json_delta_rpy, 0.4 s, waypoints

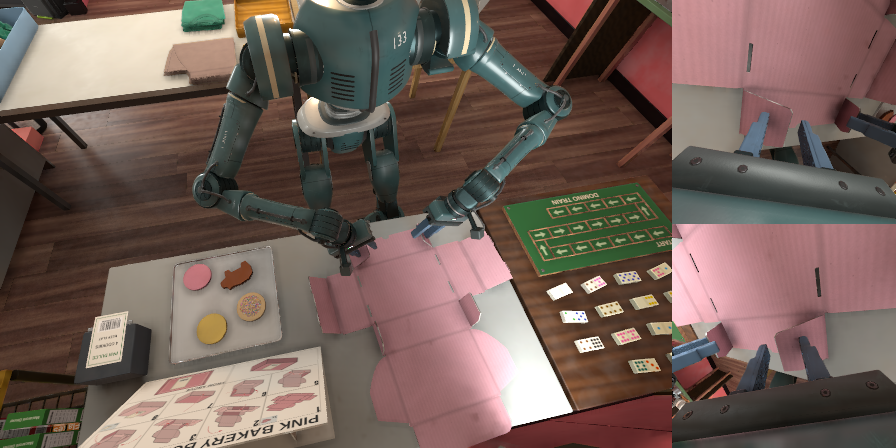R 399 -73 60, -1 48 -87, 2 -87 -48, 40. L 396 93 62, 0 -49 -87, 1 -87 49, 40. Base. Camera 729 -233 831, -48 12 -87, 26 97 -1

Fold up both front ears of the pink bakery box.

{"right": {"position": {"x": -2.8, "y": 25.2, "z": -30.2}, "rotation": {"roll": 0.9, "pitch": -0.5, "yaw": 0.0}, "grip": 0.36}, "left": {"position": {"x": -1.3, "y": -25.8, "z": -30.9}, "rotation": {"roll": -0.8, "pitch": -0.8, "yaw": 0.1}, "grip": 0.36}, "base": {"forward": -0.1, "left": 0.0, "turn_left": 0.0}}
